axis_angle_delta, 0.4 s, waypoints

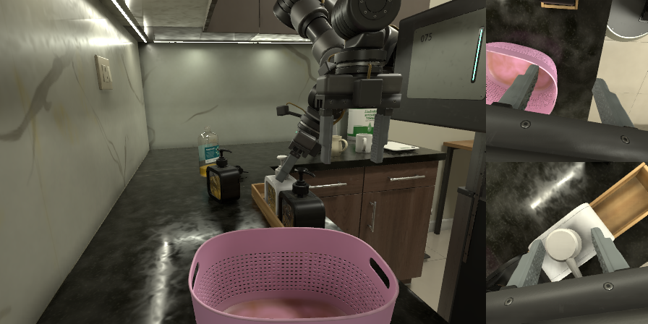R 477 -72 130, 47 -17 -86, -35 -94 0, 60. L 434 184 231, 1 1 -100, -100 9 -1, 70. Camera 651 585 331, -11 -96 -25, -99 12 -3

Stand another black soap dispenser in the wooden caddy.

right position: -0.5 0.1 2.6; rotation: -0.16 0.74 -0.66 1.6
left position: 0.0 0.0 0.0
